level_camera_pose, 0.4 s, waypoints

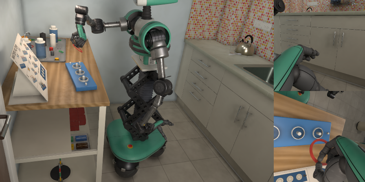R -348 462 1394, -63 76 -15, 76 56 -33, 0, tips 18 37 107, 19 53 108, 7 45 64, -11 42 57, -22 41 52. L 341 966 1275, 83 56 -8, -40 48 -78, 96, tips 15 12 123, 21 -106 124, 4 -106 125, -13 -107 122, -28 -104 102. Base. Camera 1532, 6 47 88, 99 -12 0
R413615599437576485576556467000t500500500i500500500m500500500r500500500l500500500 L585741569583556492460548422096t500500500i500500500m500500500r500500500l500500500 B500500500

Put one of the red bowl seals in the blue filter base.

R428640581439574526567567468000t500505498i501496498l501499501
